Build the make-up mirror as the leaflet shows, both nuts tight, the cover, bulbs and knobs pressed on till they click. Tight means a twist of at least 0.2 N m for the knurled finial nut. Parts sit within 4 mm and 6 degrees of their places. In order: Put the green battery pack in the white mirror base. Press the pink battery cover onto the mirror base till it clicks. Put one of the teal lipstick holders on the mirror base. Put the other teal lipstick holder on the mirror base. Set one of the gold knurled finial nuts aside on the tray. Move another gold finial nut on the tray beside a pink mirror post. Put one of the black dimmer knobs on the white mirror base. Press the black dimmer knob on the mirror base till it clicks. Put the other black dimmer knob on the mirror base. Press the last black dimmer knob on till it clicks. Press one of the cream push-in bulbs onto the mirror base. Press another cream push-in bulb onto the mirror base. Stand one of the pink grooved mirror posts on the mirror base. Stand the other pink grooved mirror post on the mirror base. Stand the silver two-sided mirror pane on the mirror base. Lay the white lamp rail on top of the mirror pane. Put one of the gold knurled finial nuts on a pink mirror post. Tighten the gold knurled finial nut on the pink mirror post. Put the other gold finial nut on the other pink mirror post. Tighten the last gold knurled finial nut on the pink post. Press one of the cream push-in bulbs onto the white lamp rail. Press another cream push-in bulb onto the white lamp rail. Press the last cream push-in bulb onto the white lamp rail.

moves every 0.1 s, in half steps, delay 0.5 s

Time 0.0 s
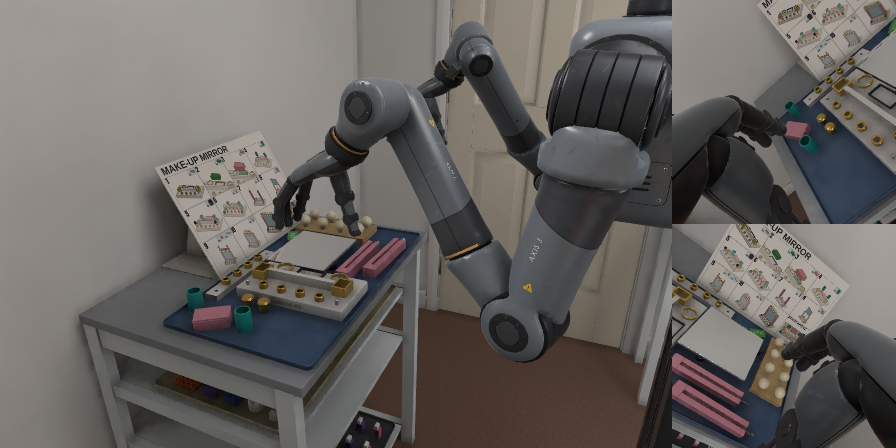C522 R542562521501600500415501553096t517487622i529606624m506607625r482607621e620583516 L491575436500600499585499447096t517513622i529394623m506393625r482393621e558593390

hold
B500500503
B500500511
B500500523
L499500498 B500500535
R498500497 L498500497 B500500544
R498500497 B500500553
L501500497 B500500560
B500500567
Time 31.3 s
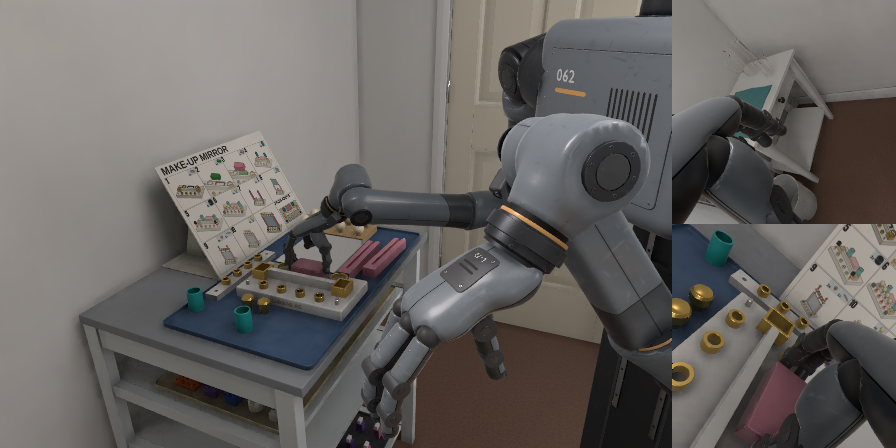C522 R480627498500600501410499543066t517505624i527588625m506587624r486543556e592590491 L519575339501600500596499527096t517513622i529394623m506393625r482393621e598593358

R501506502
R501500502t502535495i499483499e502498508
R500494500t502534495i499485499m500483497
R502492499t502532496m500484497
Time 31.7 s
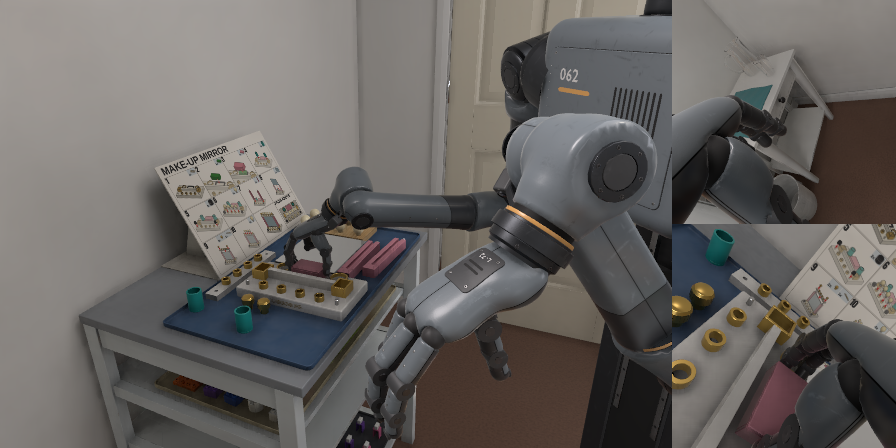C522 R480628498499600501410499543066t517505623i527588625m506587624r486543556e591590490 L520575339500600500596500527096t517513622i529394623m506393625r482393621e598593358

Rt502531497i499486500m500485498
R500494500t501530497
Rt501529497i499487499
Rt501524498i499489499m500488498
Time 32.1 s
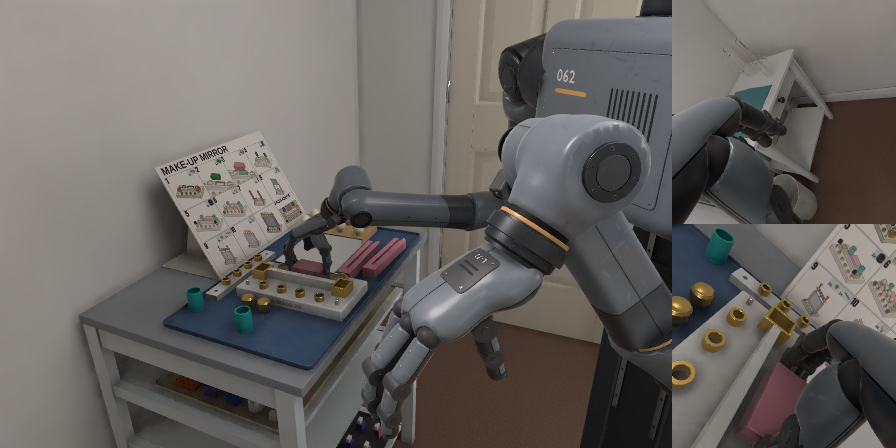C522 R480627498500600500410500543066t517505623i527587625m506587624r486543556e591591491 L519575339501600500596499527096t517513622i529394623m506393625r482393621e598593358

R500496500t500508500i500496500m500496500
R500498500t500499500i500501500m500501500
Rt500499500i500501500
R502500499t500499500i500502500m500502500
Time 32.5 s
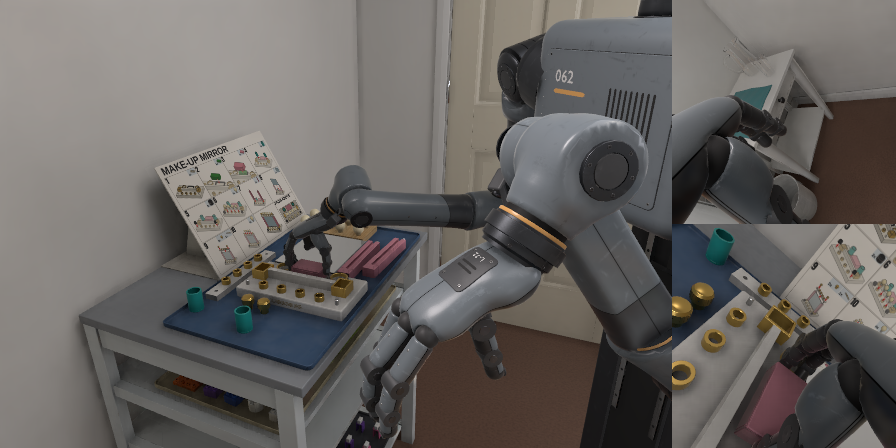C522 R480627498500600500410500543066t517505624i527588625m506587624r486543556e592590491 L519575340501600500596499527096t517513622i529394623m506393625r482393621e598593358

Rt500499500i500502500m500502500
R502500499t500495500i501506500m500506500r500499502
R499488498m500505500r500499505
R497474495t500498500i500503500m500503500r500497506
R486466480r500498506
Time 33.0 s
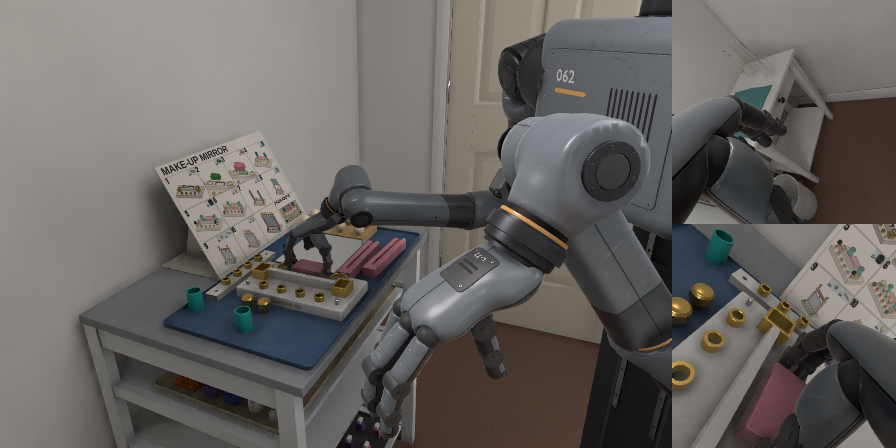C522 R480627498500600501410500543072t517502623i528590625m506590625r486543556e591590491 L519575339501600500596499527096t517513622i529394623m506393625r482393621e598593358

R470468462i500499500r500499505
R453480437t500501500r500500504
R442494421499502498500t500504500i500497500m500497500
R435500413t500509500i499492500m500492500
R434500411t500513500i499488500m500488500
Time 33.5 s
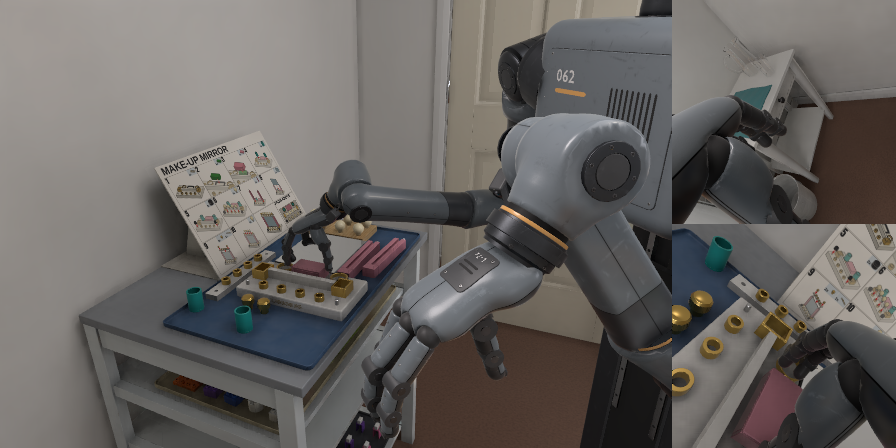C522 R480623497500600500410500543081t517498623i528595625m506594625r487540562e591590491 L519575340501600500596499527096t517513622i529394623m506393625r482393621e598593358

R435498413t500513500i499488500m500488500
R439500416t500501500i500499500m500499500e429490466
R446502425500502500500t500511500i500495500m500495499r500501499e437486479
R456502442t500501500i500498500m500497500r500501500e447484492
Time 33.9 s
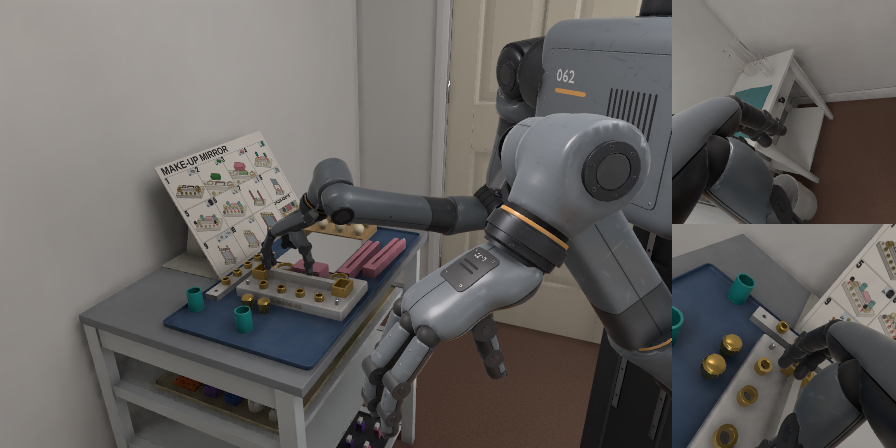C522 R469620483501600500410501544076t517501623i528593625m506593625r487540566e579592487 L519575340501600500596499527096t517513622i529394623m506393625r482393621e598593358

R472510465t500503500i500495500m500495500r500500501e468490498
R488518484t500507499i500495500m500496500r500500501
R497514495t502524495i499488498m500489497r500500498
Rt500503500i500498500m500498500r500500499
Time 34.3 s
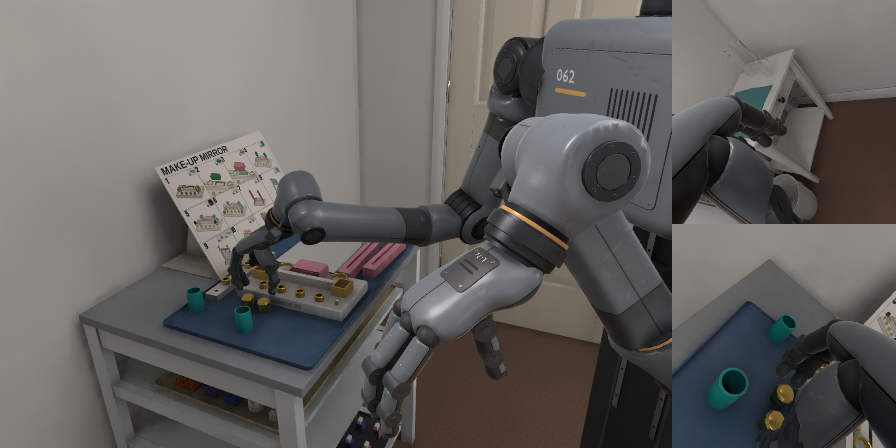C522 R453620462501600500410501544054t517512624i527583625m506583625r487540566e559591477 L519575339501600500596499527096t517513622i529394623m506393625r482393621e598593358

Rt500493501i500503500m500502501r500500501
Rt499487502
Rr500500501
Rm500501500
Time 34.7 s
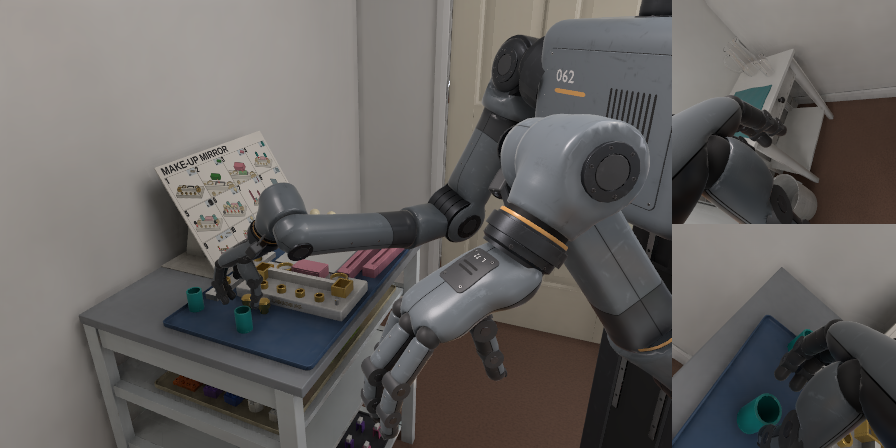C522 R449623457501600500411501545034t517524623i526574624m506575624r487540566e555589476 L519575340501600500596499527096t517513622i529394623m506393625r482393621e598593358

hold
hold
R500506500
R500516500
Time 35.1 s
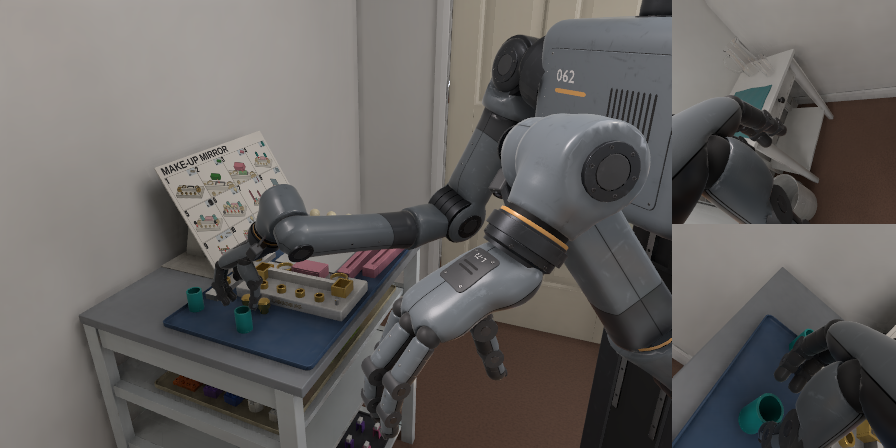C522 R449623457501600500410500545042t517518623i526577624m506576625r487540567e555589476 L519575339501600500596499527096t517513622i529394623m506393625r482393621e598593358

R500524500
R500528500t500503500i500498500m500497500
R500526500t500509500i499492500m500492500
R500518500t500512500i499489500m500488500
Rt500504500i500495500m500496500
Rt501509498i500496499m500495498r500500499
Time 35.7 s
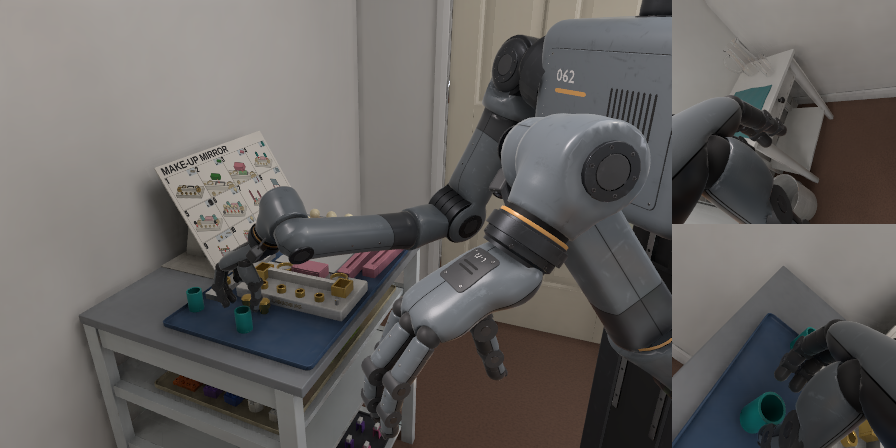C522 R449624457501600500411501545043t517517623i526577624m506577625r487540567e555589476 L519575339501600500596499527096t517513622i529394623m506393625r482393621e598593358

Rt502524492i499490497m500490495r500500497
R500500500t504537484i499482494m500482492
Rt504537484i499481494r500500497
Rt505536484i498480494m500480492r500500497
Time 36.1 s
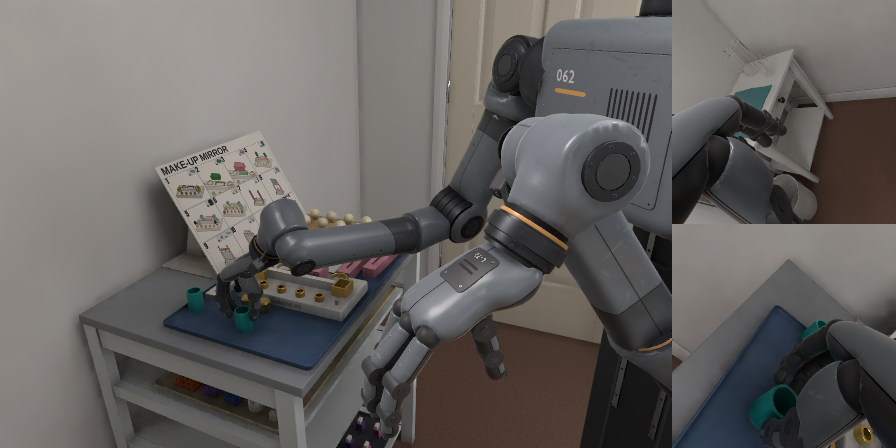C522 R449630457501600500410501545029t517524623i526570625m506570625r487540567e556590476 L519575339501600500596499527096t517513622i529394623m506393625r482393621e598593358

R500498500r500500497
R500488500r500500497
R501472502t506535485i499482494m500481492r500500497
R502454508t506533486i499483494m500483492
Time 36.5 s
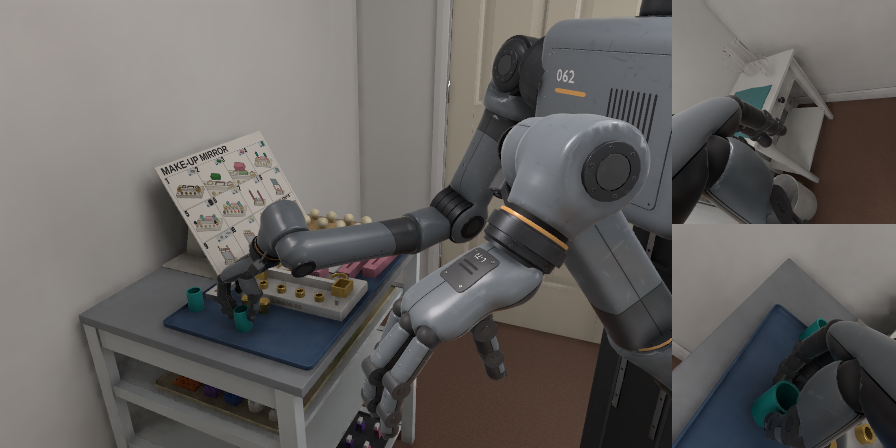C522 R449630457501600500410500545022t516529622i525568624m506568624r487540564e556590476 L519575339501600500596499527096t517513622i529394623m506393625r482393621e598593358

R507444519t506531488i499484495m500484494r500501497
R517452548t506529489i499485495m500485494
R525464578t505528489
R530478594t504528490i499486496m500486495r500501499
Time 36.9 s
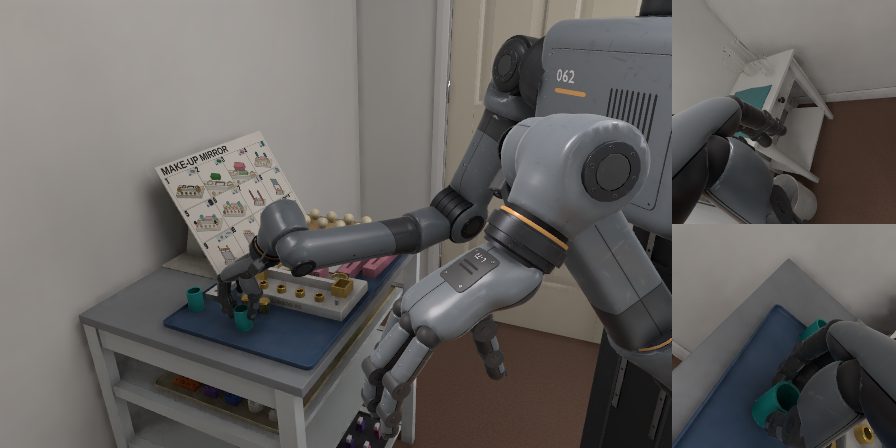C522 R449628457501600500410500544022t515529623i525567624m506567624r487540560e556590476 L519575339501600500596499527096t517513622i529394623m506393625r482393621e598593358

R530486598t504527490e539498554
R530490598
R532490597
R532490597t504526491i499487496m500487495r500501500
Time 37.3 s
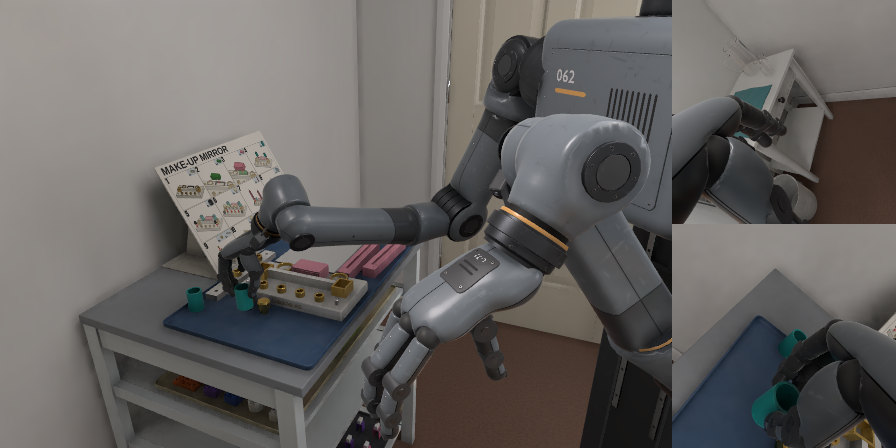C522 R451618462500600500410500545022t516528623i525567624m506567624r487541557e557590479 L519575339501600500596499527096t517513622i529394623m506393625r482393621e598593358

R529492592
R523510575t504525491
R518526554
R510530529
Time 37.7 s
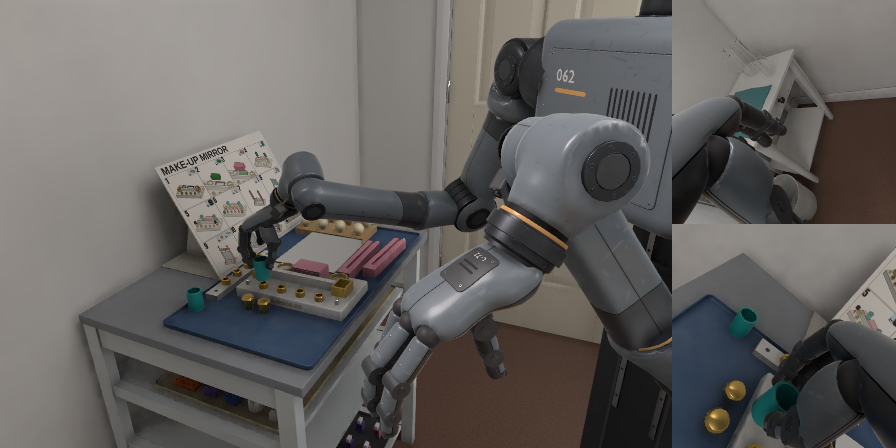C522 R459614486501600500410501545022t517528623i525568624m506567624r486542557e567589492 L519575340501600500596499527096t517513622i529394623m506393625r482393621e598593358

R503526510t503527491i499486496
R501516502
hold
hold
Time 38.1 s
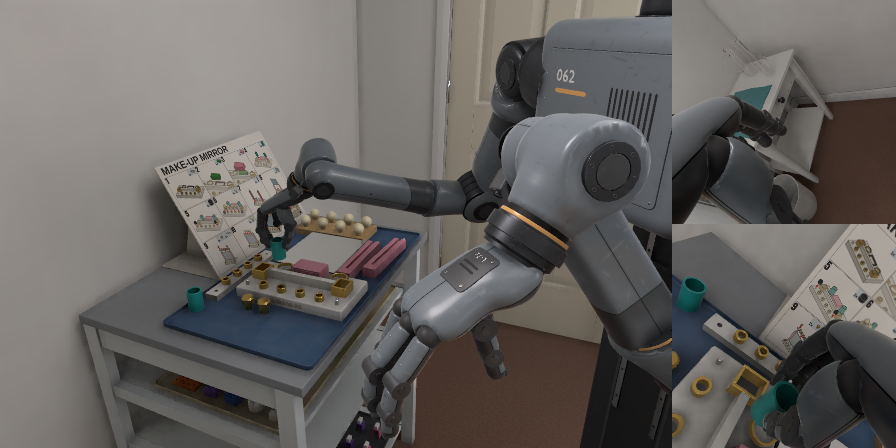C522 R464614503501600500410501544022t517528623i525568624m506567624r486543557e573588497 L519575340501600500596499527096t517513622i529394623m506393625r482393621e598593358

hold
R502504499499500503500t504526491i499487496
R503510498497500506500
R503512498
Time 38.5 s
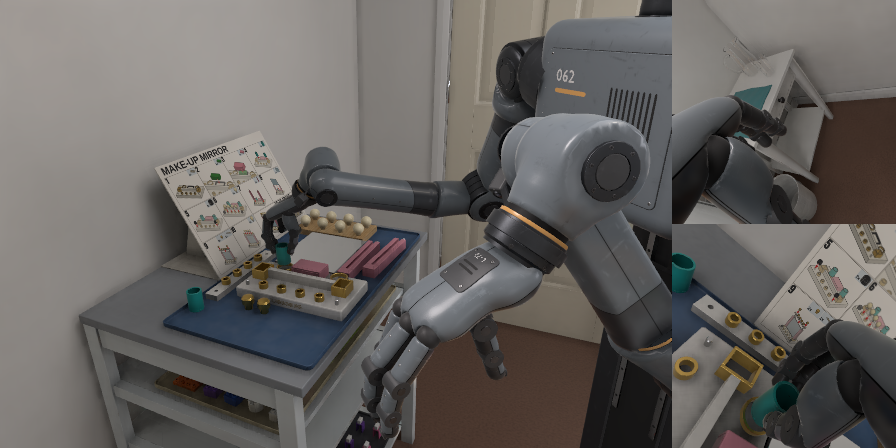C522 R465620507501600500410501545022t517528623i525568624m506567624r486543557e575588497 L519575339501600500596499527096t517513622i529394623m506393625r482393621e598593358

R502510499t504525491
R500508500
R500504500
hold
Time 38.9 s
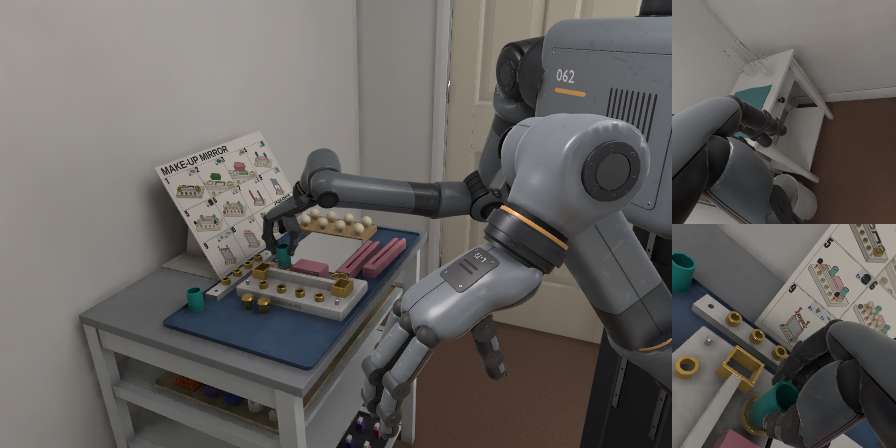C522 R465621507499600499410500545022t517528623i525568624m506567624r486543557e576588497 L519575339501600500596499527096t517513622i529394623m506393625r482393621e598593358

hold
R502504499
R500510500
hold
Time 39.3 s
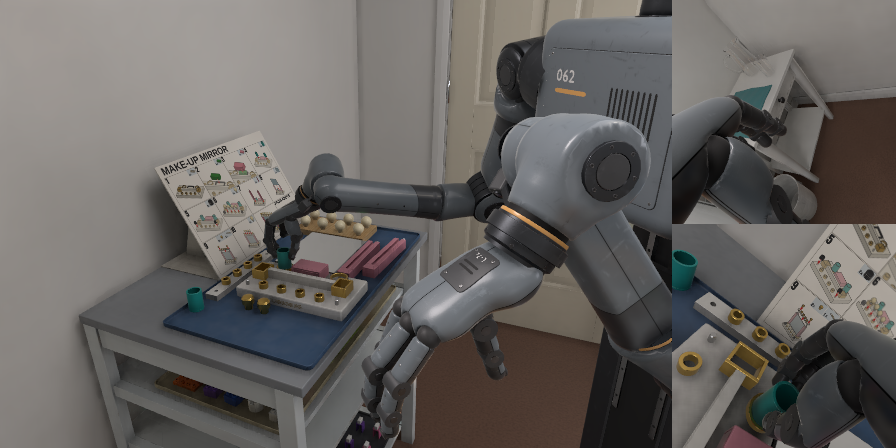C522 R466623507498600499410499545022t517528623i525568624m506567624r486543557e578589497 L519575340501600500596499527096t517513622i529394623m506393625r482393621e598593358

hold
hold
Rt501513496i499493498m500494498
R500500500t500501500i500499500m500499500
Rt500499500i500501500m500501500
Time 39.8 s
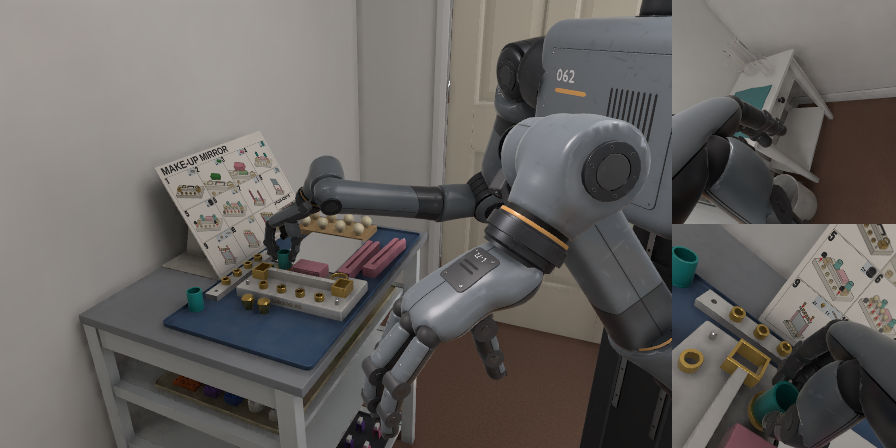C522 R466624507498600499411499545022t517528623i525567624m506567624r486543557e578589496 L519575339501600500596499527096t517513622i529394623m506393625r482393621e598593358

Rt500499500i500502500m500502500
R500500500t500499500i500502500m500502500
R500498500t500501500i500501500m500500499
R497486499t500493500i501505500m500506500r500499502
R490476494t500491500i501508500m500508500r500498506
R469480479r500497507
R446490464i500502500m500503500r500498506
R426496453502500499500r500499504
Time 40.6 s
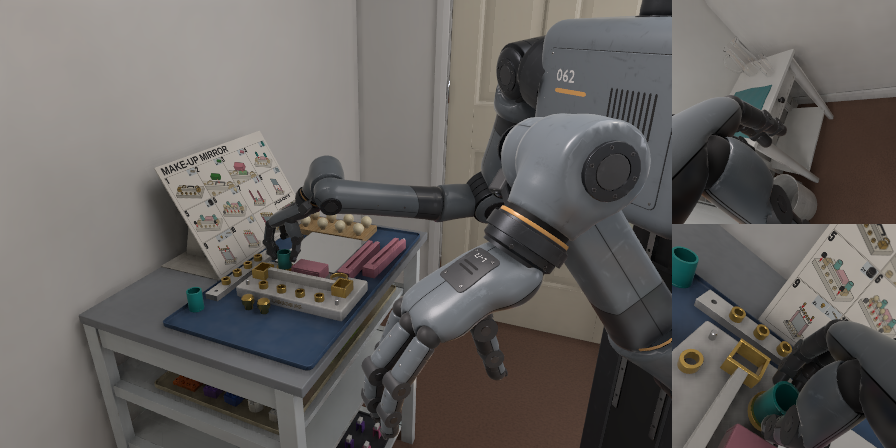C522 R466624507498600499411499545028t517525624i526570624m506569625r486543557e578589496 L519575339501600500596499527096t517513622i529394623m506393625r482393621e598593358

R415500446i500499500r500500503
R409500440502500499500
R409498440502500499500e407474469
R409498440
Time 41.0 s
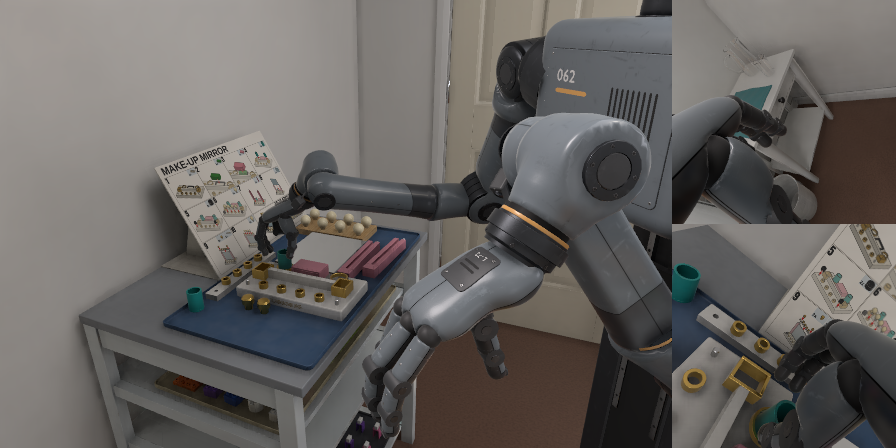C522 R461620504498600498410499545043t517517624i526578625m506577624r487540563e574589496 L519575340501600500596499527096t517513622i529394623m506393625r482393621e598593358

R414498444502500499500
R424500450
R438502458
R461510474
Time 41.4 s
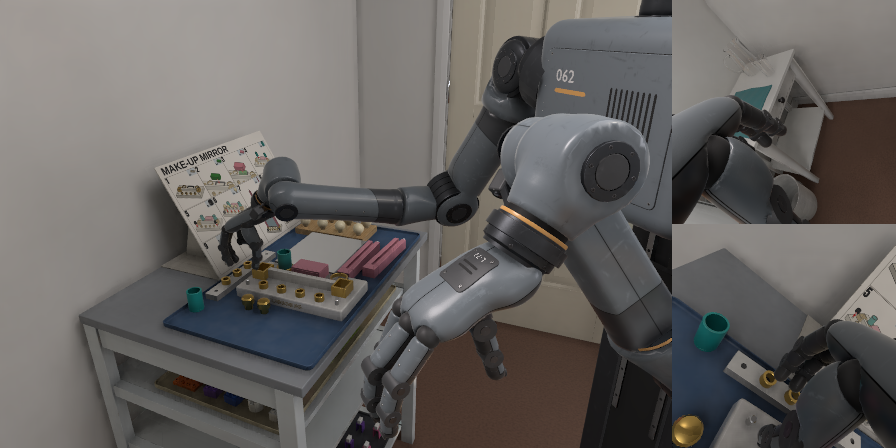C522 R442620491500600500410500545044t517516624i526577625m506577624r487540566e556587490 L519575340501600500596499527096t517513622i529394623m506393625r482393621e598593358

R482518490
R495514496
hold
hold
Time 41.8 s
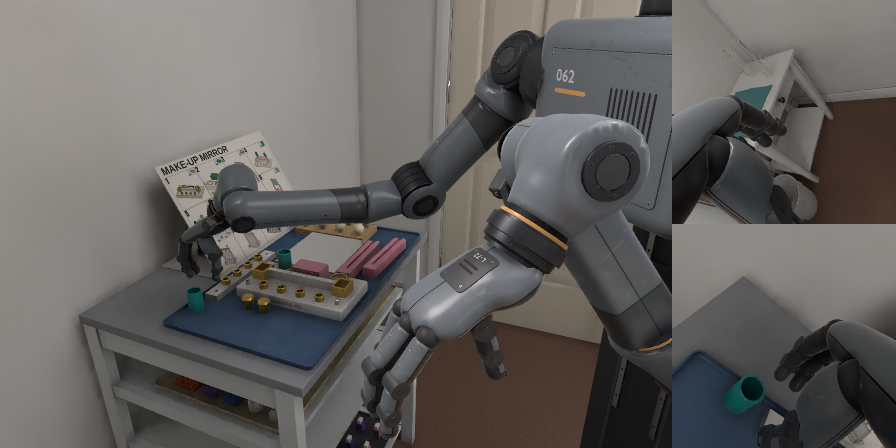C522 R424620480501600501411501545044t517516624i526577625m506577624r487540566e537578481 L519575339501600500596499527096t517513622i529394623m506393625r482393621e598593358

hold
R500510500
R500518500
R500524500
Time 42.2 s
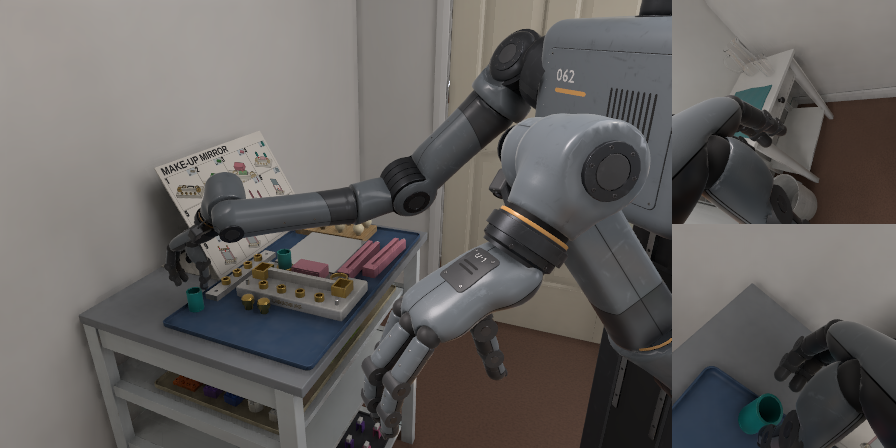C522 R420622477500600501410500545044t517516624i526577625m506577624r487540566e531575477 L519575340501600500596499527096t517513622i529394623m506393625r482393621e598593358

R500528500t500503500i500498500m500497500
R502526499t500509500i499492500m500492500
R502518499t500512500i499488500m500488500
R501508502t500503500i500499500m500499500
Rt501516496i499493498m500493497r500500498
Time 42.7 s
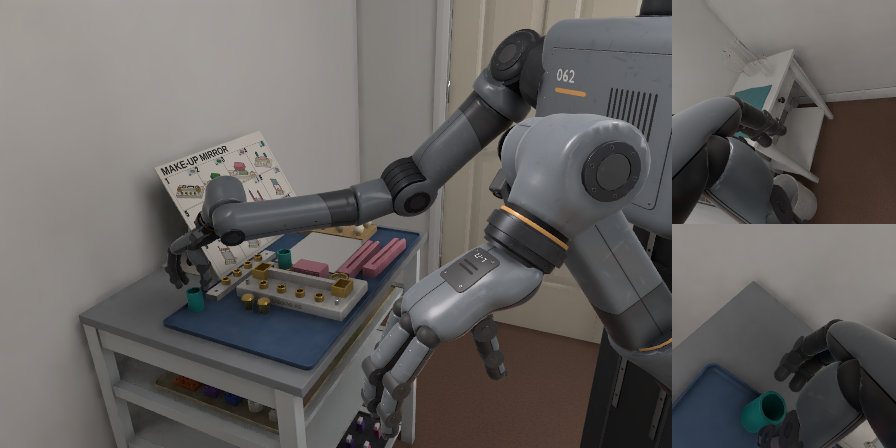C522 R420624477500600501410500545044t517516624i526577625m506577624r487540566e532575477 L519575339501600500596499527096t517513622i529394623m506393625r482393621e598593358

Rt503530489i499486495m500486494r500500497
R500500500t505539482i498479493m500480492
Rt505536484r500500497
Ri498479494r500500497
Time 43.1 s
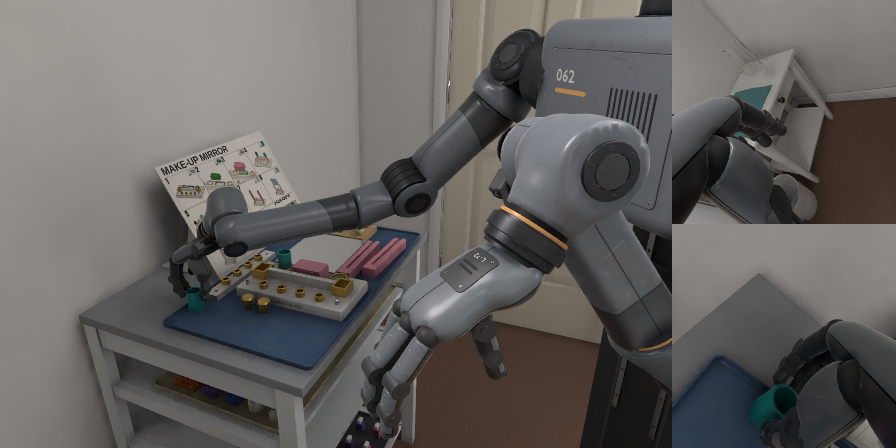C522 R420630477500600501410500545029t517524624i526570625m506570625r487540566e532575476 L519575339501600500596499527096t517513622i529394623m506393625r482393621e598593358

Rm500481492
R500488500r500500497
R502472499t504534485i498481494m500482493
R510454501t504532487i499483494m500484494r500501497
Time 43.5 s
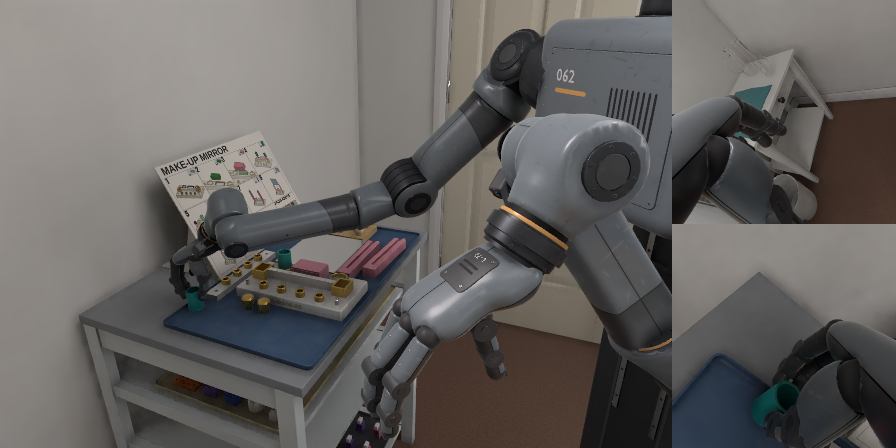C522 R420630478500600501410500545022t517529622i525568624m506568624r487540564e532575476 L519575340501600500596499527096t517513622i529394623m506393625r482393621e598593358

R524444505t504530488m500485494
R554452510t504528489i499485495r500501498
R584468516t504526490m500486495r500501499
R599482518i499486496r500501499e584542536
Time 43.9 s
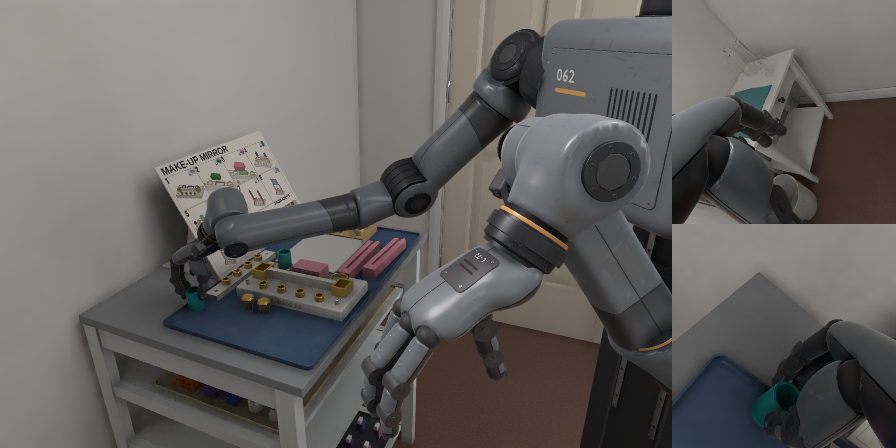C522 R420629477500600501410500544022t517529623i525567625m506567624r487540561e532575476 L519575339501600500596499527096t517513622i529394623m506393625r482393621e598593358

R604490520t504525491m500487495r500501499
R604494520
R604494520
R604494520
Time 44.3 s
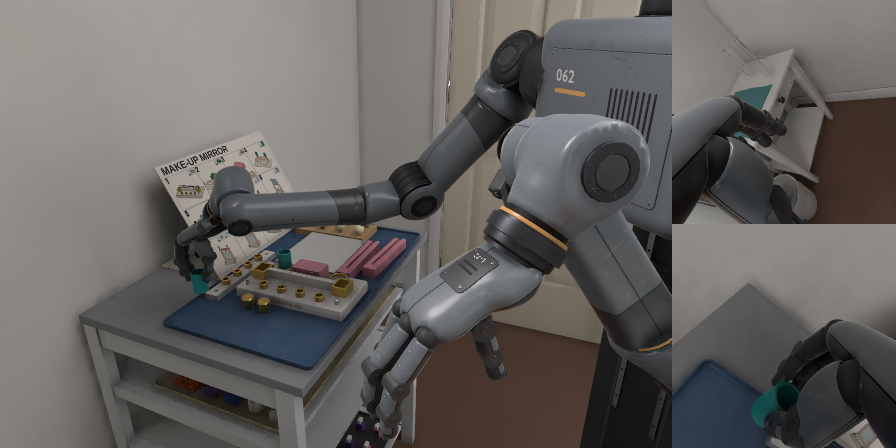C522 R426619478500600501410499545022t516529623i525567624m506567624r487541558e537579480 L519575339501600500596499527096t517513622i529394623m506393625r482393621e598593358

R606494519
R607494520
R604494520e601498517
R604494520
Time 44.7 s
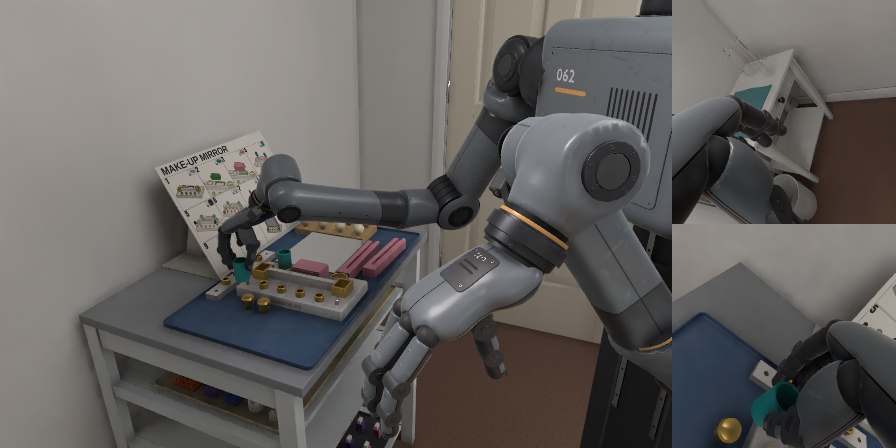C522 R451615483499600500411499545022t517529623i525568625m506567624r486542556e563589488 L519575340501600500596499527096t517513622i529394623m506393625r482393621e598593358

R599498518
R581512515
R557528510
R531534505
